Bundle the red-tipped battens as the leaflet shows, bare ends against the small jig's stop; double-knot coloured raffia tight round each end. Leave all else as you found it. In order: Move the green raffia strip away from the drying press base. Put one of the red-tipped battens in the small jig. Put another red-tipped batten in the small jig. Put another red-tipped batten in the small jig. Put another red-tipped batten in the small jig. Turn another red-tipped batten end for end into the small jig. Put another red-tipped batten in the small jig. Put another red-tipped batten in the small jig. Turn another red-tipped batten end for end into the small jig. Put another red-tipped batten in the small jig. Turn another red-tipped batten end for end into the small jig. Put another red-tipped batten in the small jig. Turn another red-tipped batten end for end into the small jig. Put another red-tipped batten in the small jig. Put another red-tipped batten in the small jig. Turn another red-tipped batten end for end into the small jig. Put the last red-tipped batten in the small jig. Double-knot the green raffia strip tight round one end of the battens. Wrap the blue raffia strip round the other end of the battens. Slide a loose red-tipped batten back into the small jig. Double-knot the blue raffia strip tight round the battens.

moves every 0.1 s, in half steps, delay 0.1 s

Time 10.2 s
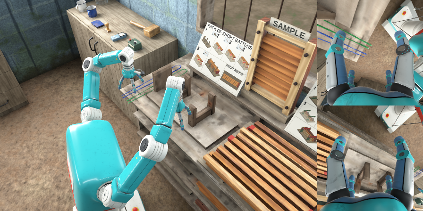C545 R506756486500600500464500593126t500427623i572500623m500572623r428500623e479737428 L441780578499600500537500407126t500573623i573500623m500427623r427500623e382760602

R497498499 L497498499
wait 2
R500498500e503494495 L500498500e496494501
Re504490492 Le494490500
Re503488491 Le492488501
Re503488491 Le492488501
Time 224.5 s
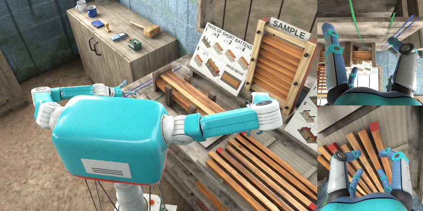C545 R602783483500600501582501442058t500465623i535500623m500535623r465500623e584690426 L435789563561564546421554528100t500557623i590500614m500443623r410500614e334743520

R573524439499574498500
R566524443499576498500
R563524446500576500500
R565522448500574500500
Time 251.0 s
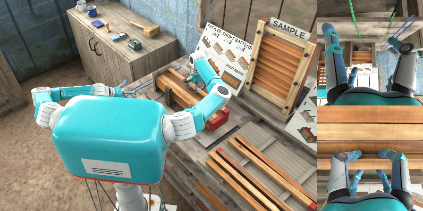C545 R538782566500600500513500599054t500466623i534500623m500532623r468500623e556733496 L435789563561564546421554528100t500557623i590500614m500443623r410500614e334743520

R510456472
R516458451
R521464428
R534474411e568492430
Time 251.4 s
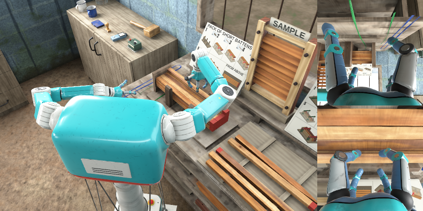C545 R540775562500600501513499599057t500464623i535500623m500535623r466500623e562731492 L435789563561564546421554528100t500557623i590500614m500443623r410500614e334743520

R548484401
R561492394
R566498393
R569498394
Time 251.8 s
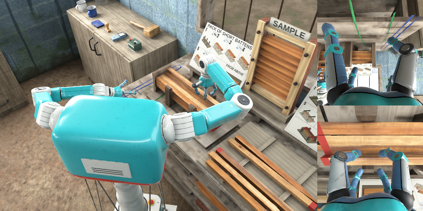C545 R550770540500600501513499599057t500464623i535500623m500535623r466500623e577729473 L435789563561564546421554528100t500557623i590500614m500443623r410500614e334743520

R569500396
R570508398
R571518400
R574524403
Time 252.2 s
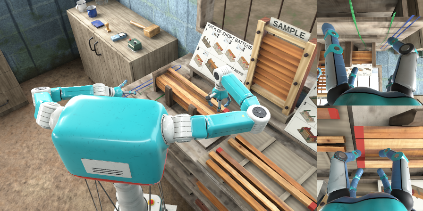C545 R565771516500600501513499599057t500464623i535500623m500535623r465500623e587721447 L435789563561564546421554528100t500557623i590500614m500443623r410500614e334743520

R574528403
R574530403
R572530403498500501500
R572530405e454362506
